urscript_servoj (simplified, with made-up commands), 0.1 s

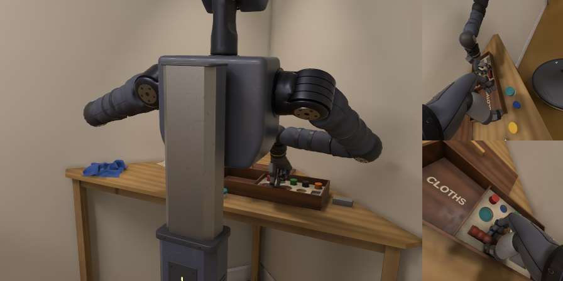R joints 55 26 -82 104 37 -85 78, 457 -36 46, -28 1 -96, 96 -1 -28, 16, tips 16 31 124, 24 62 125, 6 62 126, -10 42 56, -22 42 51. L joints 22 67 -25 129 93 -71 -35, 367 215 193, 0 0 -100, -18 98 0, 46, tips 15 -16 124, 23 -77 126, 6 -77 125, -10 -40 66, -21 -39 60. Torso joints 748. Base. Camera -849 -402 550, 87 42 -24, 44 -90 1
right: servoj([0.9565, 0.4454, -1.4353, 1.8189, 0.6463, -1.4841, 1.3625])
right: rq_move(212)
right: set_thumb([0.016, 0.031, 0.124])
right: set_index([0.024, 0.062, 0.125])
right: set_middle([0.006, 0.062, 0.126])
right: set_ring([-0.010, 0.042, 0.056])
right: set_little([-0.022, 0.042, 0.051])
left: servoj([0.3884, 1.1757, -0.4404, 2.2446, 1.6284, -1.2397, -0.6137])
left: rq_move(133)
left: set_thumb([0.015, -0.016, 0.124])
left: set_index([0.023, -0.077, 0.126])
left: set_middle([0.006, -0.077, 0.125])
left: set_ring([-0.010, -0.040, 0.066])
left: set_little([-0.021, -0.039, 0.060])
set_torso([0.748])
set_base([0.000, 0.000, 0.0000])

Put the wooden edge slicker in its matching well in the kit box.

right: rq_move(217)
right: set_thumb([0.016, 0.030, 0.124])
right: set_index([0.024, 0.063, 0.125])
right: set_middle([0.006, 0.063, 0.126])
right: set_ring([-0.010, 0.041, 0.056])
right: set_little([-0.021, 0.041, 0.052])
left: rq_move(134)
left: set_index([0.023, -0.077, 0.125])
set_base([0.000, 0.000, -0.0003])
